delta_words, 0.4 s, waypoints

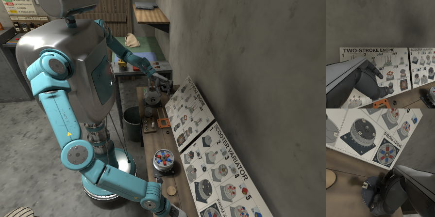R 94 814 214, 0 100 0, 93 0 -38, 22, tips 17 21 106, 17 73 107, 6 43 74. L 38 605 821, 14 67 -73, -98 0 -19, 15, tips 15 -26 124, 15 -69 125, 6 -44 74. Base. Camera 836, 4 66 75, 100 -6 0

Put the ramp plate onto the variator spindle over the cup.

R right 1 down 12 tipaway 0t500500500i500500500m500500500 L right 0 close 1t500500500i500500500m500500500 B500500500
